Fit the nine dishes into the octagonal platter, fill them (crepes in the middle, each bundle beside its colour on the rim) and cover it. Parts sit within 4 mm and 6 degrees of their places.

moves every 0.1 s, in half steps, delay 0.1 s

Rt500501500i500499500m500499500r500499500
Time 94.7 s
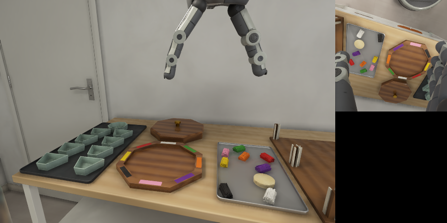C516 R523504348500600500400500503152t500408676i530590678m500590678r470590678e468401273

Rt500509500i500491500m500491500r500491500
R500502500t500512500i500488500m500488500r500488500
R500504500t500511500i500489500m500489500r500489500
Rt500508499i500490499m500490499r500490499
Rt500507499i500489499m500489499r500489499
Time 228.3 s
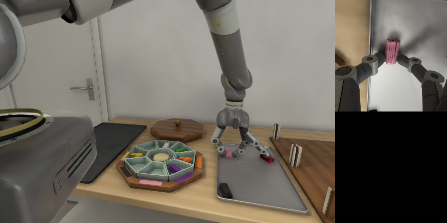C516 R558587412500600504599501484022t500476676i530622659m500521678r470625657e511449357

Rt500503499i500500499m500494498r500498502
Rt500504498i500496503m500493497r500494505
Rt500505498i500494505m500492497r500492507
Ri500496503m500493498r500492507
Ri500498501r500493506
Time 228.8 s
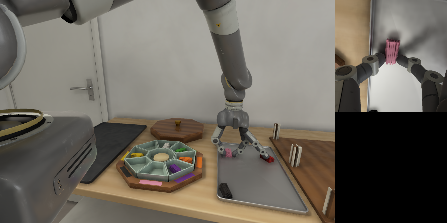C516 R558587412500600504599501484020t500477676i530614666m500520678r470619662e511449357

hold
hold
Ri500503498
R500500500
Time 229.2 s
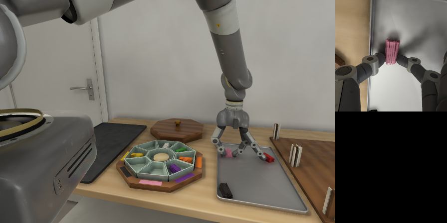C516 R558587412500600504599501484020t500477676i530608670m500520678r470611668e511449357

hold
R500498500
R500490500e502494492
R497476497
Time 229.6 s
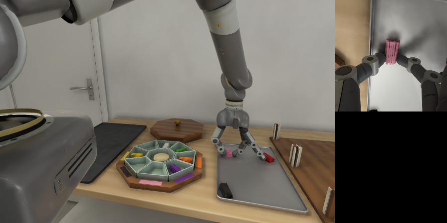C516 R558586412500600503599501484020t500477676i530611668m500520678r470611668e511448357

R474456487
R446444476501500498500
R422454465
R410474458
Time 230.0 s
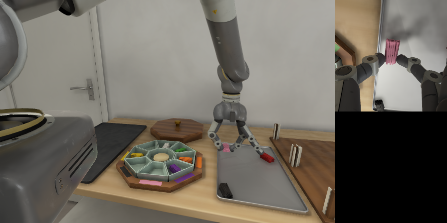C516 R550577409501600504599500484020t500477676i530611668m500520678r470611668e503435352

R406488457498500499500
R404492457
R404496455498500499500
R404500455e455462488
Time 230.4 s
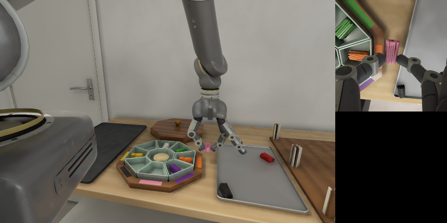C516 R529574399502600504599498484020t500477676i530611668m500520678r470611668e492423350

R404502457498500499500e455466490
R404500457
R404500455498500499500
R406502455
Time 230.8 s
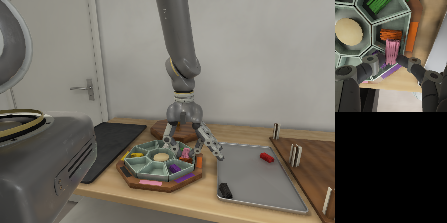C516 R507574389503600503599497484020t500477676i530611668m500520678r470611668e481416348

R410506458500500500500
R417506462
R443506473498500499500
R471508486
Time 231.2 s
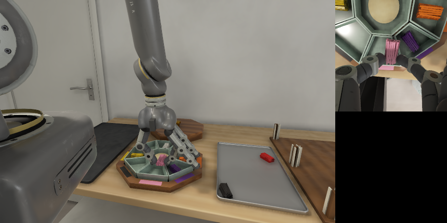C516 R488575380504600503599496483020t500477676i530611668m500520678r470611668e470412350

R490506497
hold
R500500500
hold
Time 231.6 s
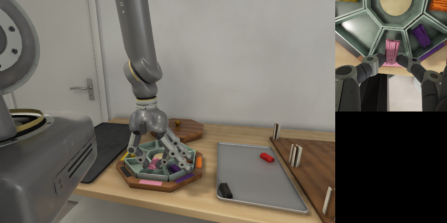C516 R486576379504600503599496483020t500477676i530611668m500520678r470611668e469413351

hold
R502506501501500504500
R504514501502500507500
R504524501
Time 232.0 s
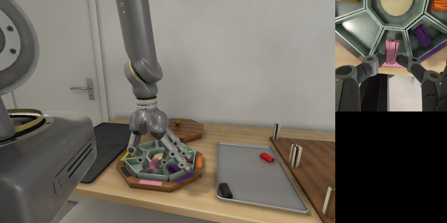C516 R486577379502600503599498483020t500477676i530611668m500520678r470611668e473414351

R502528501
R498520501
R500510500t500504499m500495498r500501499
Rt500501500i500501500m500498500
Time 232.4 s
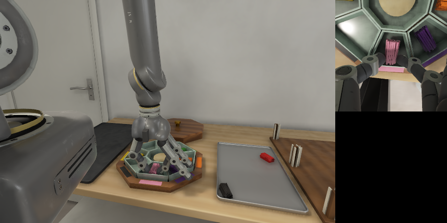C516 R487582379501600503599499483020t500477676i530611668m500520678r470611668e476417354

R500502500t500499500m500501500r500501500
Rt500498500m500502500r500502499
hold
Ri500499501
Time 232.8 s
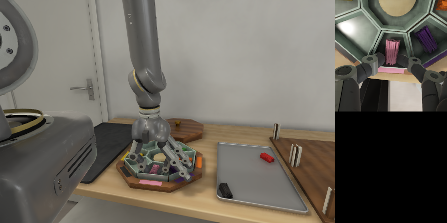C516 R487582379501600503599499483022t500476676i530612668m500521678r470610669e476417355

Ri500498502
Ri500499501
hold
Rt500499500
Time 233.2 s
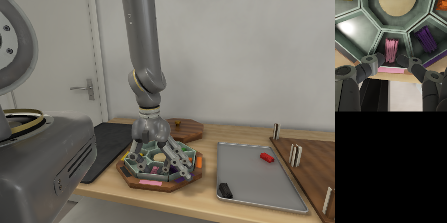C516 R487582379501600504599499483023t500475676i530611668m500521678r470611668e476417355

hold
R500498500
R500488500t500499500m500502500
R504474499499500502500t500498500i500502499m500503500r500502499
R531464492498498501500i500508494r500507494
R562462485496494501500i500510492r500508493
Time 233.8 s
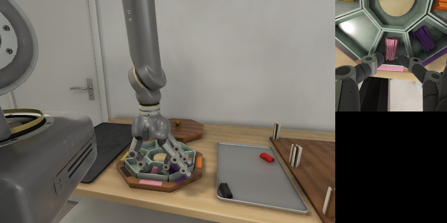C516 R488578379501600503599500484027t500474676i530611668m500523678r470612667e476414349

R582476480493492502500r500510492
R590490478491490502500i500508493e551510470
R595498477491490502500i500505496
R597500477491490502500i500505496r500505495
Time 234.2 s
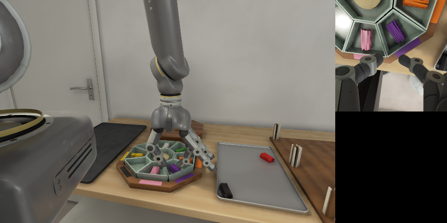C516 R506574374500600498600500490029t500473676i530619662m500525678r470620661e486415341

R595500477492490500500i500505496r500504497
R595502477492490500500r500503497
R591506476492490500500r500504496
R587508477492492498500r500502498
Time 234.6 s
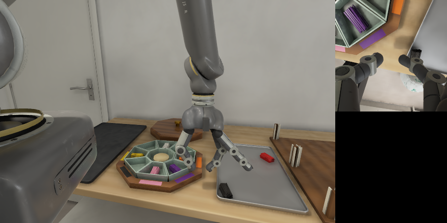C516 R527574369499600492600501498029t500473676i530624658m500525678r470623658e496420339

R560512484494494498500
R531512493496496499500
R511508497
hold
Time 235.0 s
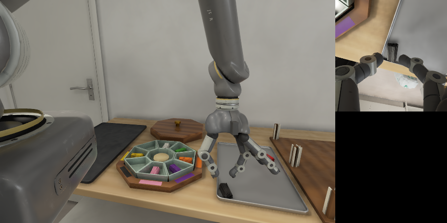C516 R539577366499599488600501502029t500473676i530624657m500525678r470625657e500424340

hold
hold
R503508503
R507520504e515516504
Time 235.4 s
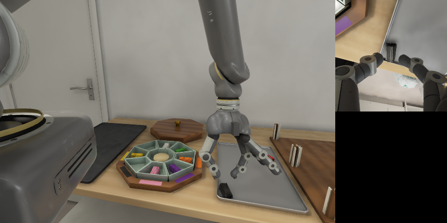C516 R539577366500599488600501502029t500473676i530624657m500525678r470625657e501425340

R507528504e519520507
R504532501e516520510
R500524500e512514509
R500512500
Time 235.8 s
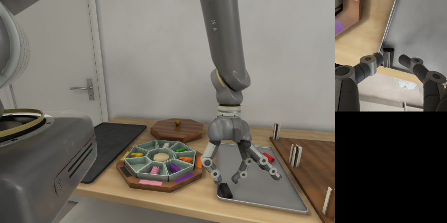C516 R540583366499599488600501502029t500473676i530624657m500525678r470625657e504429342

R511504499501506498500
R519502497500514500500
R524500496500532500500
R525500492500548500500
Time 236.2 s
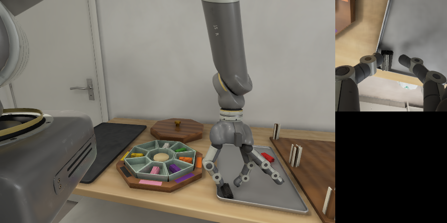C516 R543584366499599488600501494029t500473676i530624657m500525678r470625657e506431342

R522500487500554500500
R518500486500552500500
R501504496500532500500
R486508507501510498500
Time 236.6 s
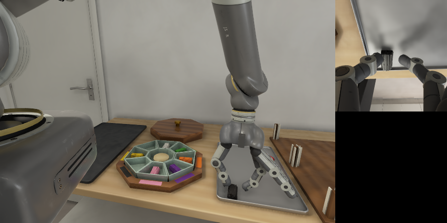C516 R547584364494599489590501456029t500473676i530624657m500525678r470625657e508432342

R483512510
R493512504t500504500m500496500
R501510498
Rt500504500m500496500
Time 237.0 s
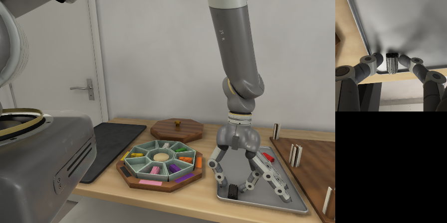C516 R545587365495599489589500455027t500473676i530624657m500523678r470625657e507433344

Rt500504500m500495500
Rt500505500
Rt500501500m500499500
Rt500503499i500497502m500495498r500497503
Rt500504498i500493506m500494497r500493506
